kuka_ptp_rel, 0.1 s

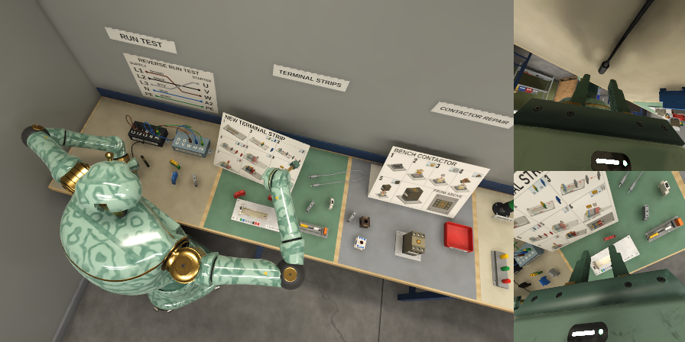R joints 109 65 -92 112 -119 94 -160, 489 -293 314, 36 13 -93, 3 -99 -13, 34. L joints 5 85 -46 121 127 -67 93, 181 293 43, -35 -57 -74, 87 -50 -2, 34. Torso joints 393. Base. Camera 44 -457 1415, 36 21 -91, 58 -82 4

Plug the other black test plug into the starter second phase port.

L: PTP_REL {A1 0.20, A2 -0.41, A3 0.01, A4 -0.26, A5 -0.03, A6 -0.77, A7 0.10}
